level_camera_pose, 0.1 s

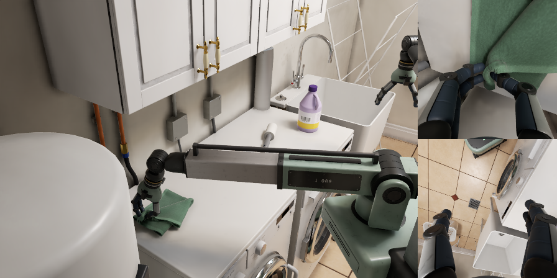R 769 645 1400, 0 100 0, -97 0 24, 126, tips 0 -75 146, 12 74 147, -12 74 147. L -241 886 1004, -29 96 6, 83 28 -48, 9, tips 0 13 144, 12 -12 146, -12 -13 146. Camera 931, -1 50 87, 100 1 0
R692661600500600500403500524126t500500500i500500500m500500500 L440722501471596506583528452009t500500500i500500500m500500500

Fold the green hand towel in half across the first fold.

L439721502471596506583528452046t500519501i500482501m500482501
